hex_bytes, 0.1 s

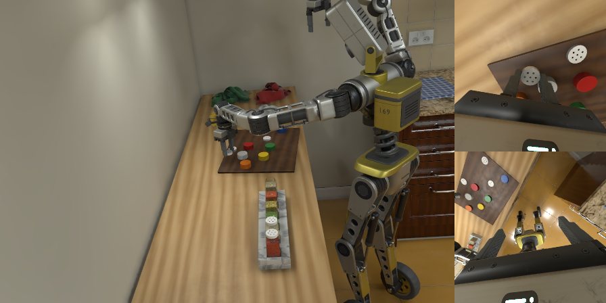R 362 456 2054, 0 100 0, 76 0 65, 110. L -112 913 1818, 0 100 0, 65 0 76, 37. Base. Camera 974, -6 45 89, 99 13 0

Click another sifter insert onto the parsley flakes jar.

80080080080080080000070F7587A6800800800C0D800800800
